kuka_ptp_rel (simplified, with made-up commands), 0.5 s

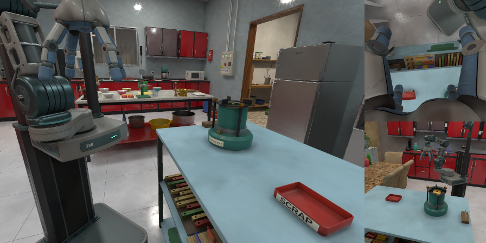R joints 47 -54 -24 106 0 98 -83, 374 -97 360, 0 0 -100, 0 100 0, 160, tips 0 -93 158, 93 0 158, 0 93 158, -93 0 158. Torso joints 579. Base. Camera 785 -350 374, -49 82 -29, 85 52 2

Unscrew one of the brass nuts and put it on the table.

SET_base({forward 61.3, left 9.6, turn_left 18.57})
